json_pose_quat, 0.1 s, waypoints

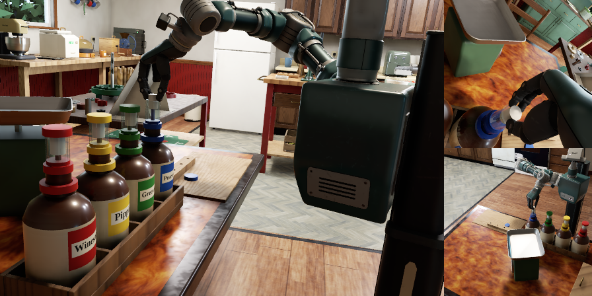R 522 -11 1063, 4 1 -100, 100 -2 4, 16, tips 15 30 124, 24 61 126, 7 61 125, -10 42 58, -21 41 52. Base. Camera -111 764 1202, 47 -84 -25, -86 -50 7
{"arm": {"position": [0.522, -0.011, 1.063], "rotation": [0.010, 0.715, 0.699, 0.016], "gripper": 0.016, "thumb": [0.015, 0.030, 0.124], "index": [0.024, 0.061, 0.126], "middle": [0.007, 0.061, 0.125], "ring": [-0.010, 0.042, 0.058], "little": [-0.021, 0.041, 0.052]}, "base": [0.000, 0.000, 0.000]}

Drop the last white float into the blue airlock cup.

{"arm": {"position": [0.522, -0.012, 1.062], "rotation": [0.011, 0.715, 0.699, 0.016], "gripper": 0.018, "thumb": [0.015, 0.029, 0.124], "index": [0.024, 0.063, 0.126], "middle": [0.007, 0.063, 0.125], "little": [-0.022, 0.041, 0.054]}, "base": [0.000, 0.001, 0.000]}
